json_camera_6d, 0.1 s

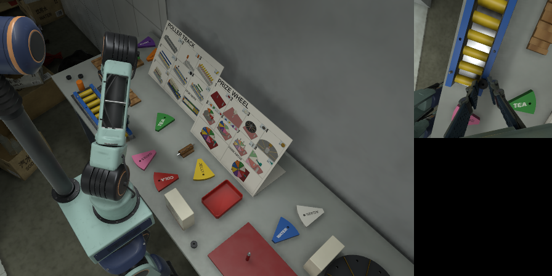R -363 -66 1470, -1 59 80, 30 -77 57, 25. Base. Camera 1223, 1 -59 -80
{"arm": {"position": [-0.363, -0.066, 1.470], "rotation": [-0.955, -0.244, 0.170, 0.298, -0.767, 0.568], "gripper": 0.025}, "base": [0.000, 0.000, 0.000]}

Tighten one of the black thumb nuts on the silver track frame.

{"arm": {"position": [-0.362, -0.066, 1.471], "rotation": [-0.678, -0.597, 0.429, 0.735, -0.546, 0.403], "gripper": 0.017}, "base": [0.000, 0.000, 0.000]}
